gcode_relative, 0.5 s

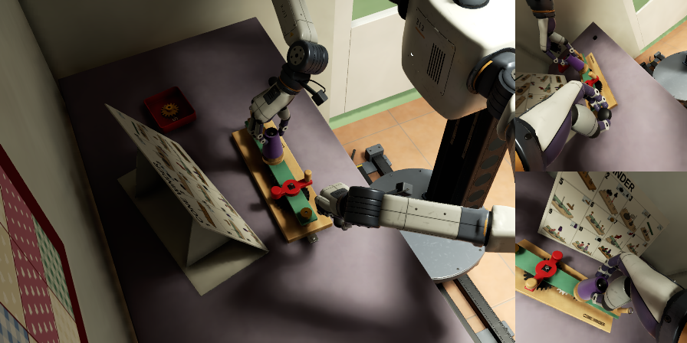R 526 -37 142, 0 0 -100, 100 0 0, 30, tips 15 23 124, 24 68 125, 6 68 125, -10 43 56, -22 41 51. L 477 232 114, 0 0 -100, 0 100 0, 21, tips 14 -26 124, 25 -62 125, 6 -64 125, -10 -43 56, -22 -42 51. Base. Camera 866 853 1252, -19 -57 -80, -92 39 -6

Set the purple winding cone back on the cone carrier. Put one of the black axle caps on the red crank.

T1 G91 G1 X-0.3 Y-0.3 Z-12.0 A0.0 B0.0 C0.0 S15.4
T2 G91 G1 X0.0 Y0.0 Z0.0 A0.0 B0.0 C0.0 S6.5
T2 M100 (thumb) 1.7 -0.5 -0.3
T2 M100 (index) -0.9 -0.5 0.6
